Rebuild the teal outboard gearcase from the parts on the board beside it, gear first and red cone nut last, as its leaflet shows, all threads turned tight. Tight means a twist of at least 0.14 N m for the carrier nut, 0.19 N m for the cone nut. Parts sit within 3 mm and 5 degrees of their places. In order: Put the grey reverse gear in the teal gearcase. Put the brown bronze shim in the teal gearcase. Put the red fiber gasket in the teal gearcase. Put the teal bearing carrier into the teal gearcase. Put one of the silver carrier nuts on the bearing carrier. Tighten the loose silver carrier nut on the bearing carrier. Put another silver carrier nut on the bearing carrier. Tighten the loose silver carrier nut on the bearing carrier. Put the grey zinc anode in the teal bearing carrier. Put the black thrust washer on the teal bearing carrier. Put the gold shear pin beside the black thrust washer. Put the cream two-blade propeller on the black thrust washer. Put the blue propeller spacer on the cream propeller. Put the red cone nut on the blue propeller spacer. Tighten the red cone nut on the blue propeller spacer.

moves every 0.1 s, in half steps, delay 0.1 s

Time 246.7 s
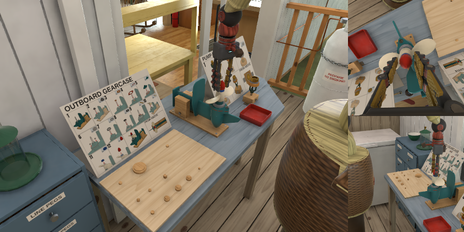C537 R552629481500600500421500438041e586477424

R504496499500386500500
R502498498500386502500
R502498500500384502500
R504498499500384500500
R502496500500384500500
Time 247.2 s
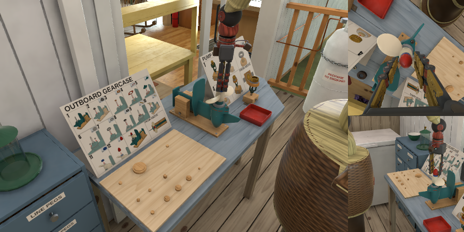C537 R553629481500600500513500401041e586477424

R502496498500386500500
R502496498500386502500
R504496499500386502500
R504496499500384500500
R502498500500384500500
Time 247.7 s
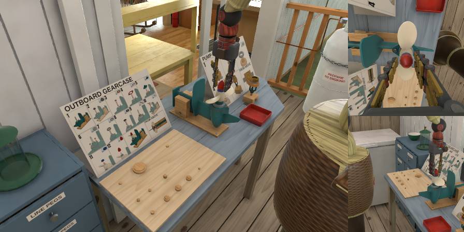C537 R553629481500600500591500459041e586477424

R502498498500392500500
R502498500500432502500
R502496500500474502500
R504496499500496500500
hold
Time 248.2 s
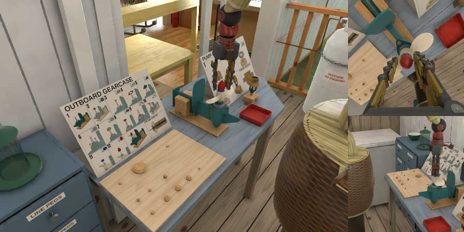C537 R552629481500600500598500520041e586477424

hold
R502498498500502500478
hold
R502496498500502500500
R502496500
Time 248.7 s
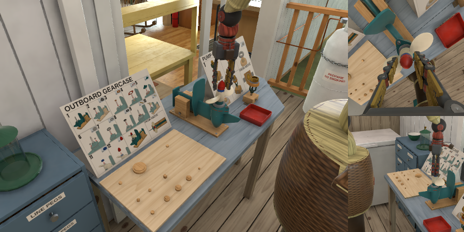C537 R553629480500600500598500519039e585477424

R502496500500504502500
hold
R502496500500502500500
R502496500500510500500
R502498500500548500500
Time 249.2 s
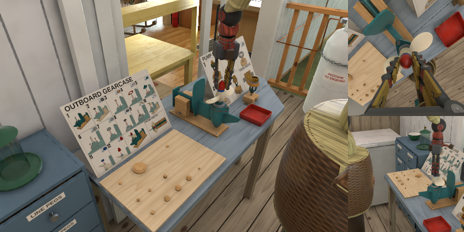C537 R553629481500600500599500515030e586477424

R502498500500588500500
R502498500500610500500
R502498498500614500500
R502498498500614500500
R502498498500614500500
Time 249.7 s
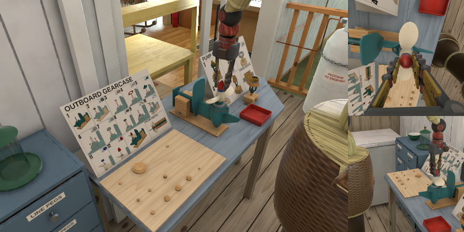C537 R553629481500600500573500432029e586477424

R502498498500614500500
R502498498500614500500
R500498498500614500500
R500498498500614500500
R500498498500616500500
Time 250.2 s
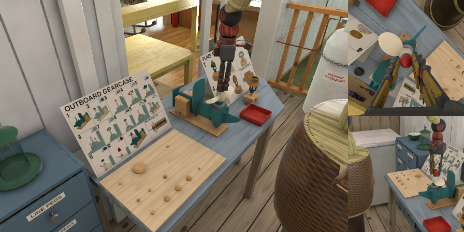C537 R553629481500600500480500402029e586477424

R500498498498616500500
R500498498498614500500
R500498500500614500500
R500498500500614500500
R500498500500614500500
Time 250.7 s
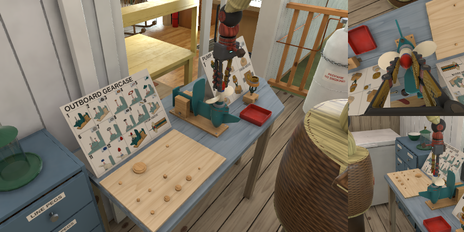C537 R553629480500600500406500466029e586477424

R500498500500616500500
R500498500500616500500
R500498500500614500500
R500498500500614500500
R500498500500614500500
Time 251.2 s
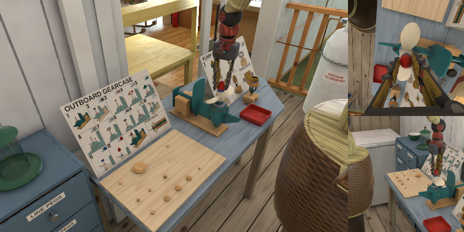C537 R553629480500600500422500563029e586477424

R500498500500614500500
R500498500500614500500
R500498500500616500500
R500498500500616500500
R500498500500614500500
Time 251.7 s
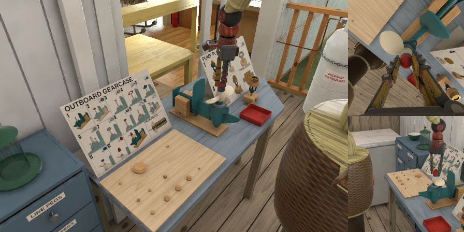C537 R553629480500600500513500599029e585477424

R502498500500614500500
R502498500500608500500
R502498500500570500500
R502498500500528500500
hold
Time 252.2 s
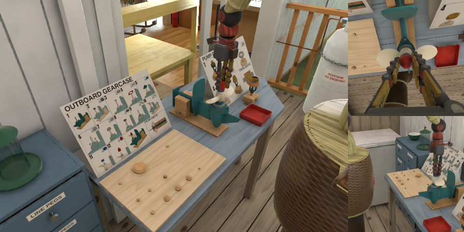C537 R553629480500600500575500566029e585477424

hold
R502496500500500500512
hold
hold
hold
Re489502517
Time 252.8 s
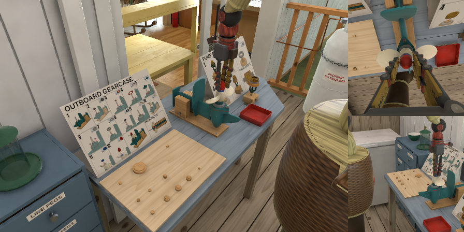C537 R552629481500600500575500566041e585477424

hold
R502498498500492500500
R502498500500456500500
R502496500500416502500
R504496499500394502500
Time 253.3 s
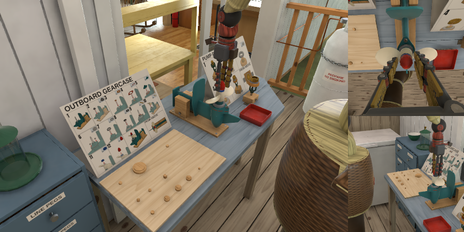C537 R552629481500600500552500585041e585477425

R504496499500390500500
R502496500500390500500
R502498498500390500500
R502498498500390500500
R502496498500390500500
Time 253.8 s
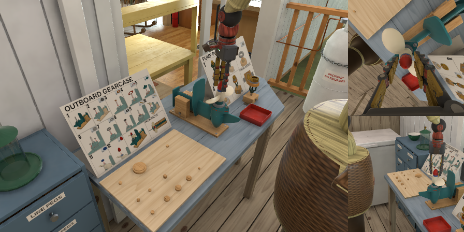C537 R552629480500600500458500591041e585477425

R502496500500392500500
R504496499498392500500
R504498499498390500500
R502496500500390502500
R502498500500390502500
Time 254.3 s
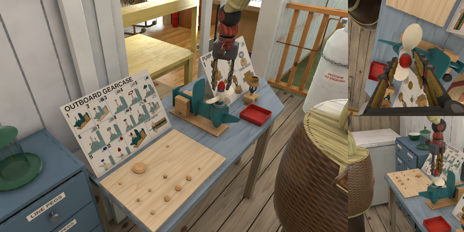C537 R552629481500600500401500516041e585477425

R504496499500390500500
R504498499500390500500
R502496500500398500500
R502498498500434500500
hold
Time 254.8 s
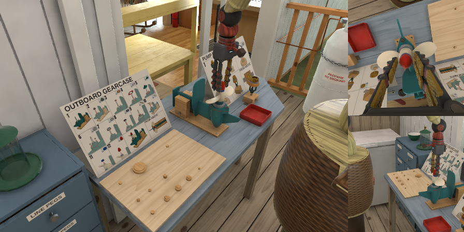C537 R552629481500600500424500435041e585477425

R503498497500496500500
hold
hold
R502496500500502500479
hold
R502496500500502502500
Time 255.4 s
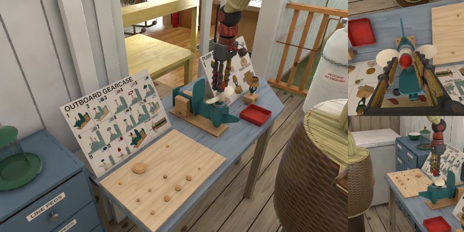C537 R552629481500600500425500434041e585477425

R502498500500502502500
R504496499500504500500
hold
R502496498500502500500
R502498498500510500500
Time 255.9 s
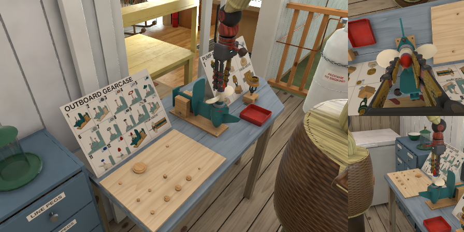C537 R553629481500600500423500436030e585477425

R502498498500546500500
R502498498500586500500
R502498498500608500500
R500498498500612500500
R500498498500614500500
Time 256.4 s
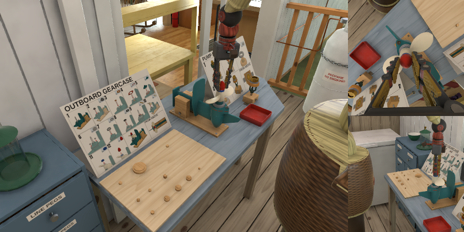C537 R553629481500600500400500501029e585477425

R500498498500614500500
R500498498500612500500
R500498498500612500500
R500498498500612498500
R500498498500606498500
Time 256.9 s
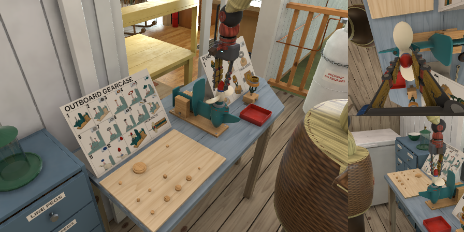C537 R553629480500600500447500585029e585477425

R500498500500570500500
hold
hold
hold
R500498500500502500526
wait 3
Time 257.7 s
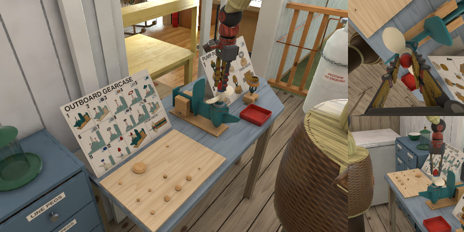C537 R553629480500600500475500597029e585477425

hold
hold
R502496498
hold
hold
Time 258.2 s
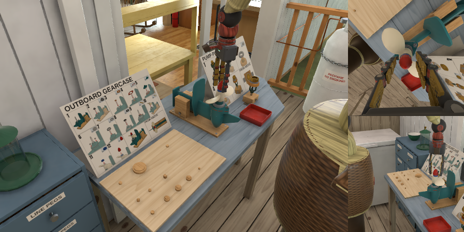C537 R552630481500600500475500597055e585477425

hold
R502484500
R502460500
R502434500
R504420499
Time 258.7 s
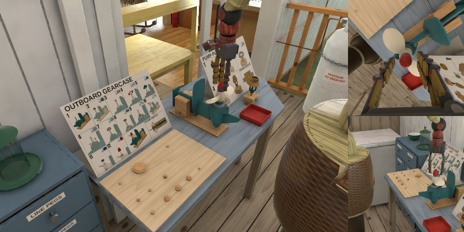C537 R552625481500600500475500597055e587473421

R504416499
R503418497
R502426500
R500442500
R502462500
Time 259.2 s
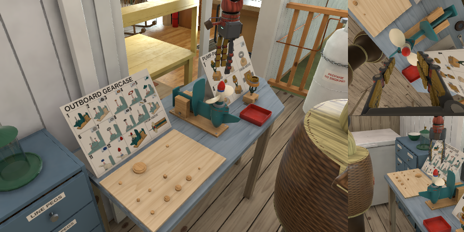C537 R553605480500600501475499597055e592463413

R502482500
hold
hold
hold
hold
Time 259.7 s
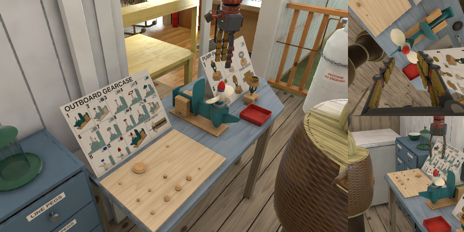C537 R552602480500600500475500597055e593463412

hold
hold
hold
hold
hold
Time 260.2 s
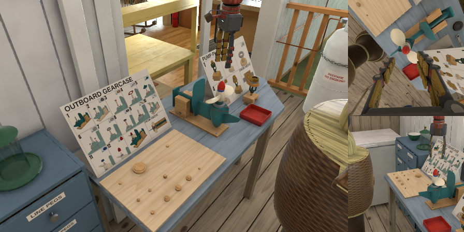C537 R553602480500600500475500597055e593463412

hold
hold
hold
hold
hold
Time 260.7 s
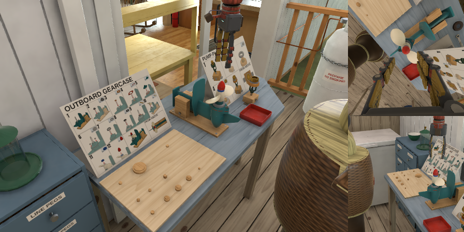C537 R552602480500600500475500597055e593463412

done
